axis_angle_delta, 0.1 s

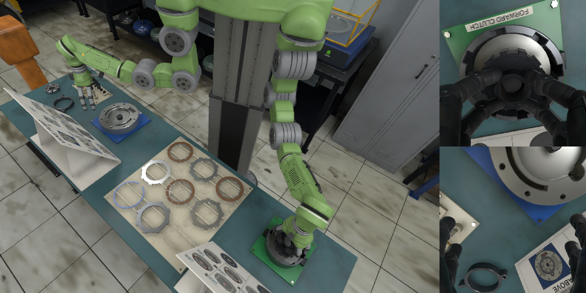R 154 -643 110, 0 0 -100, 89 45 0, 126, tips 18 -74 147, 18 74 147, -18 74 147, -18 -74 147. L 486 359 72, 0 0 -100, 59 81 0, 23, tips 19 19 145, 18 -20 145, -18 -16 145, -18 16 145. Base. Camera 827 187 917, -60 -17 -78, -33 94 5

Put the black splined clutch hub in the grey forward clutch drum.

right position: 0.0 0.0 0.0; index: 0.0 0.0 0.0; middle: 0.0 0.0 0.0; ring: 0.0 0.0 0.0
left position: 0.0 0.0 -1.0; rotation: 0.21 -0.97 0.09 0.2; gripper: 0.9; thumb: 0.0 -0.4 -0.1; index: 0.0 0.7 -0.2; middle: 0.0 0.5 -0.1; ring: 0.0 -0.5 -0.1
base: 0.0 0.0 0.0
